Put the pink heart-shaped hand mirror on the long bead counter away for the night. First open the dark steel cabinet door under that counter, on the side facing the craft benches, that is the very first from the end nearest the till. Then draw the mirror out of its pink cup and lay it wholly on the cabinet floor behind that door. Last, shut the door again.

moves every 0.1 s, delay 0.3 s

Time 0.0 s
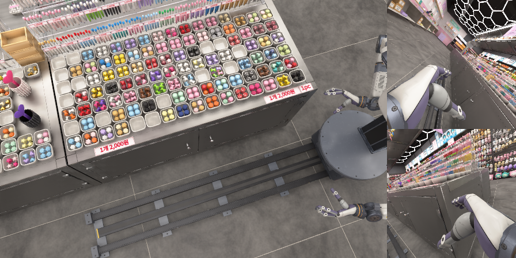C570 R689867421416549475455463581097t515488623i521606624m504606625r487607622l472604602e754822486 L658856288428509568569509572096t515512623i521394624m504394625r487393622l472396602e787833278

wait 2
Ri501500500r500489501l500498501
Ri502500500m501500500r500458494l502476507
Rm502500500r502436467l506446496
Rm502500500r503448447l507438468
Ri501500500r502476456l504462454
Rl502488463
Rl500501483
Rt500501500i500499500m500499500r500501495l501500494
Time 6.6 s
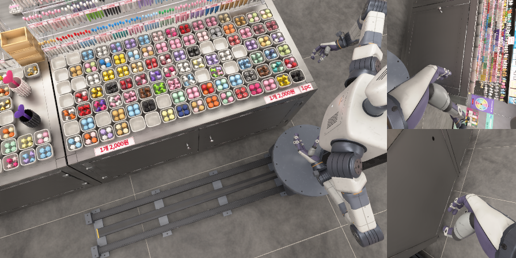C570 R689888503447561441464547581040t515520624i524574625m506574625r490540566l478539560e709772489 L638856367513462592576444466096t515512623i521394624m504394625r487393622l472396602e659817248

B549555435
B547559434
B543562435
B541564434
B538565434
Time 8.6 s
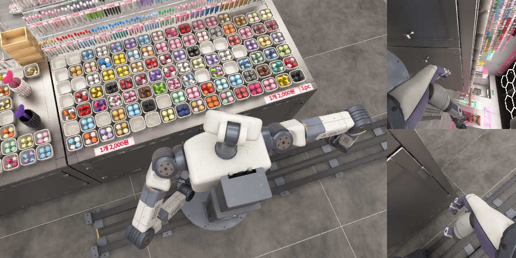C570 R658887378421561509545547576040t515520624i524574625m506574625r490540566l478539560e661772354 L518856340582462543517444419096t515512623i521394624m504394625r487393622l472396602e438817250

B490540451
B490537453
B490534455
B489531457
B489527460
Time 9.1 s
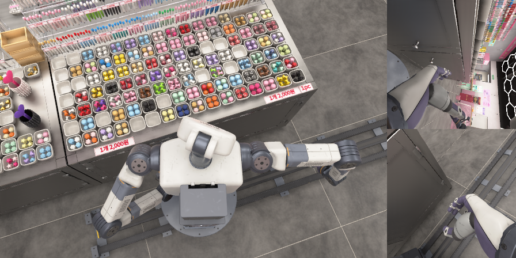C570 R645887342425561525559547565040t515520624i524574625m506574625r490540566l478539560e643772319 L501856333589462526500444417096t515512623i521394624m504394625r487393622l472396602e404817261

B489524463
B490522464
B491519467
B491516470
B491514473
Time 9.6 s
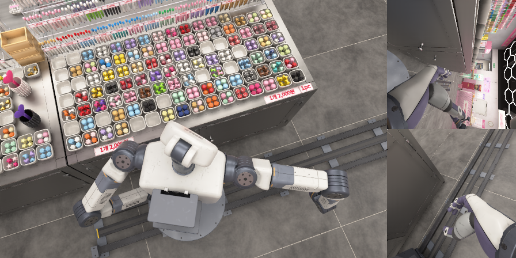C570 R634888314429561536569547555040t515520624i524574625m506574625r490540566l478539560e628772291 L490856328592462511487444418096t515512623i521394624m504394625r487393622l472396602e383817271

B492513476
B494511479
B495509481
B495507484
B496505487
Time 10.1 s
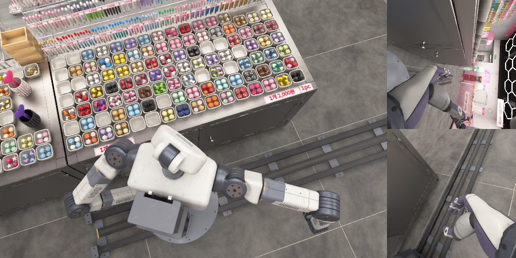C570 R625888293434561544575547547040t515520624i524574625m506574625r490540566l478539560e616772270 L483856324593462500478444420096t515512623i521394624m504394625r487393622l472396602e370817281

B497504490
B498503494
B499502497
hold
hold
